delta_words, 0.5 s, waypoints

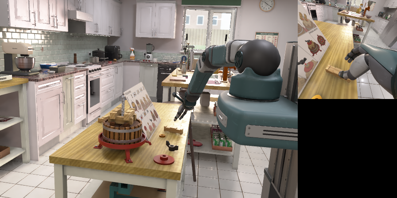R 188 436 1534, -44 87 23, 46 0 89, 44, tips 15 18 124, 21 76 125, 4 77 125. Base. Camera 531, 1 21 98, 100 -4 0

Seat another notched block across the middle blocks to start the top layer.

R right 1 down 64 away 1 tipaway 0 open 1t500500500i500500500m500499500 B500500500
